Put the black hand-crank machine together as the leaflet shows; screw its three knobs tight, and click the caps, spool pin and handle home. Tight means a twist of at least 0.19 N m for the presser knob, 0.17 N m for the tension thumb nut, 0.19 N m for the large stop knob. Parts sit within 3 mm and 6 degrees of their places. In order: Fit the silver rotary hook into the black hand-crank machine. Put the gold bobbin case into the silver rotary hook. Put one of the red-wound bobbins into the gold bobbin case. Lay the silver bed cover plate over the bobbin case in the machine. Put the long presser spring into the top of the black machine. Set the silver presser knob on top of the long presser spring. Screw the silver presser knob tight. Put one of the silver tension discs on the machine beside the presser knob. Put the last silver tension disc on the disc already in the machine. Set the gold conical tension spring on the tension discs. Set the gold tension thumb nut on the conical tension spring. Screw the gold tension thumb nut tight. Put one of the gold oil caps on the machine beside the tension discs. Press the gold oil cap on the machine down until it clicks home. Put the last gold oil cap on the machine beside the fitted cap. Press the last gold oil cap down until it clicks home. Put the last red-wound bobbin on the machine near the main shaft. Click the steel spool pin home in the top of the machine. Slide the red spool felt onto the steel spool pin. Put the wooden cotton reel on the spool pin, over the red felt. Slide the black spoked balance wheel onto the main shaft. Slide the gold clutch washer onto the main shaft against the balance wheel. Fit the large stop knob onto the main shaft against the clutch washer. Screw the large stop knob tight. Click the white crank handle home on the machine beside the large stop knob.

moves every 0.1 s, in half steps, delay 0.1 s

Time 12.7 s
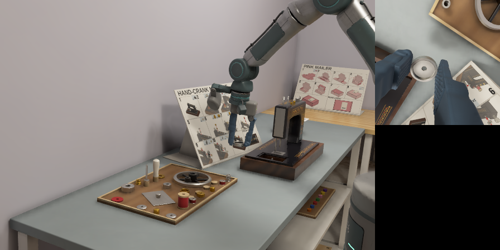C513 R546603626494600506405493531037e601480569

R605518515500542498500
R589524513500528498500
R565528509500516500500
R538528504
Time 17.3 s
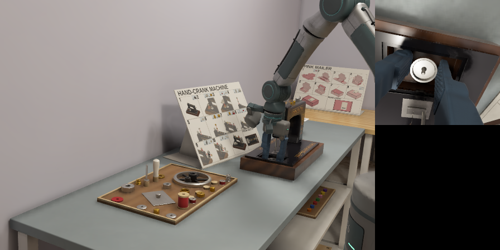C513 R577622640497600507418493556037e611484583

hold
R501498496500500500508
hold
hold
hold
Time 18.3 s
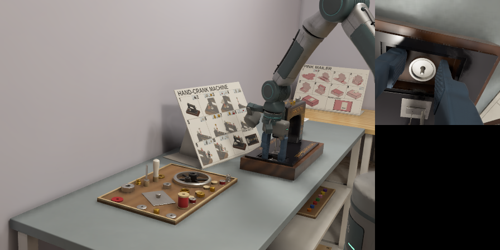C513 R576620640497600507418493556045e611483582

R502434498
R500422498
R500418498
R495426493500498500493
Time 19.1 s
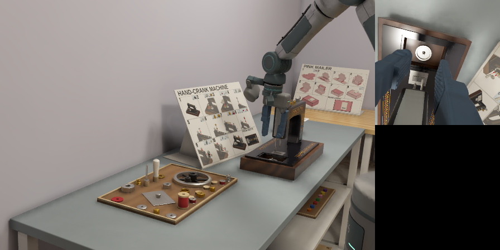C513 R573596637496600507415493552038e616473570

R415496415500454502500
R411506412500448502500
R415510417500446502500
R420512422500444502500
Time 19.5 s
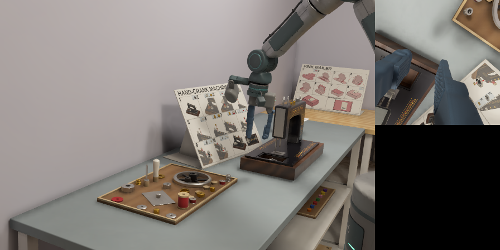C513 R553595618493600506402493518038e608472561

R423516424499444504500
R425518425499444504500
R425520425499444504500
R423522426498444502500
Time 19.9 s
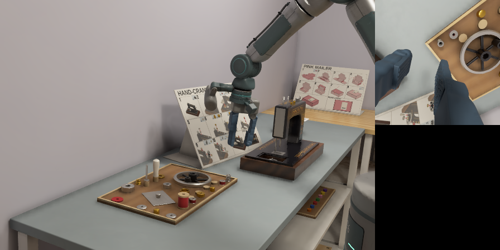C513 R537599602491600503403492477038e600474556

R423526424498446502500
R420530422497446504500
R418534417497446504500
R416540417497450504500
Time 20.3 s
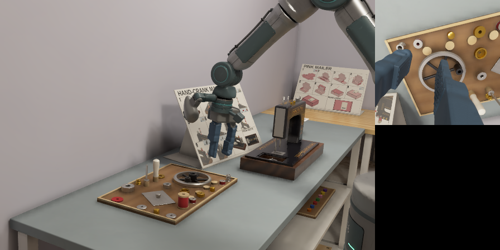C513 R520605586490599498420491441038e588480553

R420546420500456502500
R432548432500466502500
R448548447498480502500
R467544466498492502500
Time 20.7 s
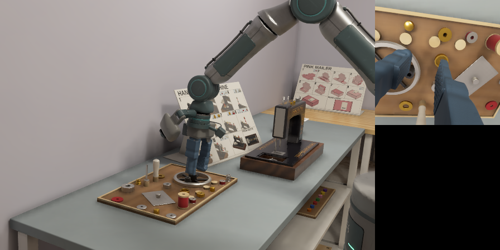C513 R504615571491599495440491421038e576490549

R486538486500498502500
R499524496
hold
hold
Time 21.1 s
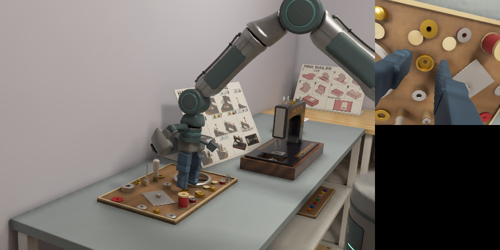C513 R501623568491599494442490419038e573493548

hold
hold
R500508498
R500518498
R500520498
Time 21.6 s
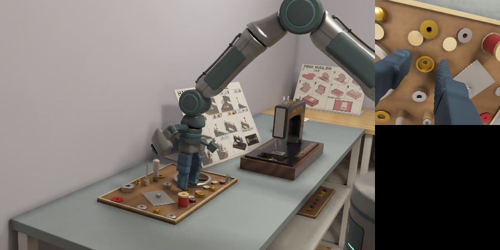C513 R501624568491599494442490419038e572494549

R502514500
R504508501
R504504501500500500494
R504504501
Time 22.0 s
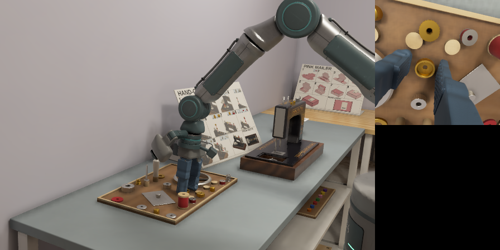C513 R501627568491599494442490419038e571496549

R502504500
R502502498
hold
R502502498500500500494
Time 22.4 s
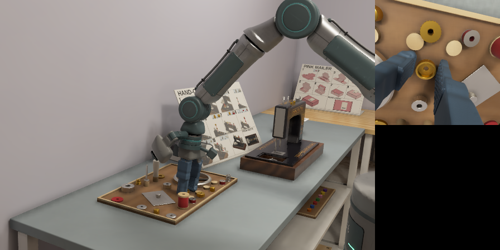C513 R501628568491599494442490419032e571496550

hold
hold
hold
R502488498
R502472498
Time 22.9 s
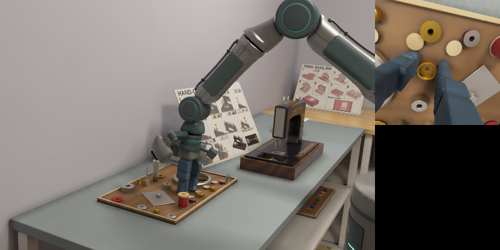C513 R501628568491599494442490419027e571496550

R506448503502506502500
R513432508500512502500
R525426518500518500500
R536432530500524500500
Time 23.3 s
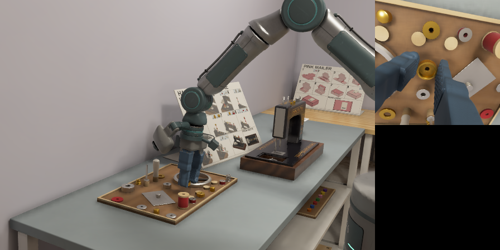C513 R503617570489599494437489423027e578488549

R552440543500532500500
R564448555500540498500
R576460565500546498500
R582470570500550498500
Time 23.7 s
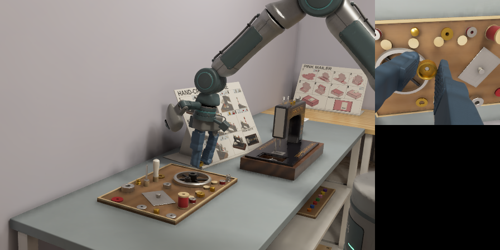C513 R512606578489599497422489438027e586481550

R585478571500554500500
R584484571500556500500
R582490568502556498500
R582496568502554498500
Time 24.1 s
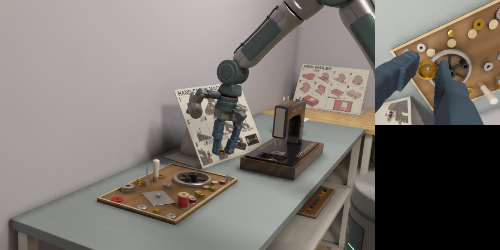C513 R531602595488599501403488477027e599474556

R584500569500554498500
R585502573500554498500
R588506578502554498500
R592512578502552498500
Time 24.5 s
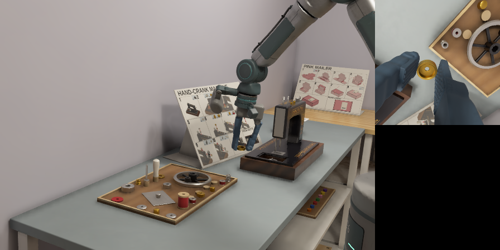C513 R549602611489599505402489516027e607472561

R595520577500548498500
R589526574500540498500
R573532561502528498500
R553536545502516498500
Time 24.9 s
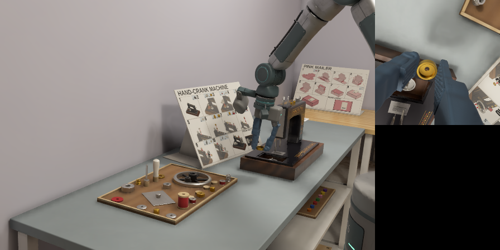C513 R567607627492599508412489547027e612475570

R530534525
R514528511
R504514501
hold
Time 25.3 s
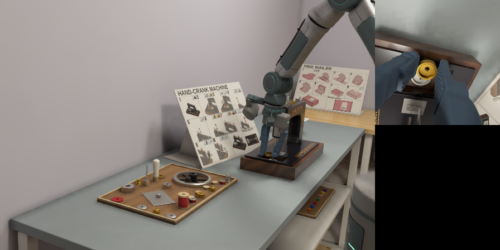C513 R573614632493599509414489551027e612478575

hold
hold
R502498498
R504498503
R507498505
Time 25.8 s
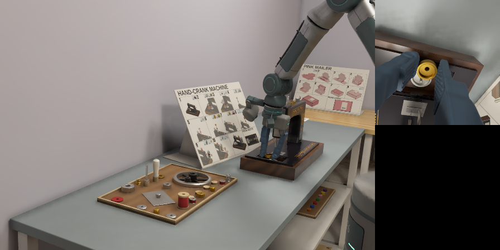C513 R573614632493599509414489550027e612478575

R509496508
R509496508
R509496508
R509498508
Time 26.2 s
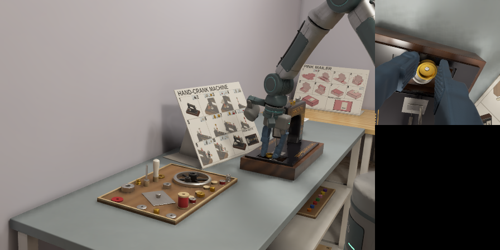C513 R574614634493599509414489550027e613478576

R509498508
R507498507502500500500
R507496507
R507496507
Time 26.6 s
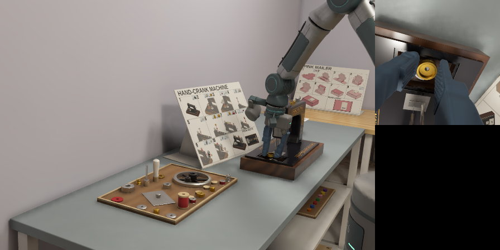C513 R576614636493599509414489550027e613478577

R509498510
R509500510
R509502508
R507502505
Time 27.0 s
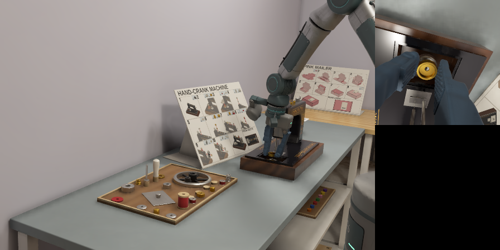C513 R577615639493599510414489550027e614479579

R506504503
R502506500
R502508498
R503508496
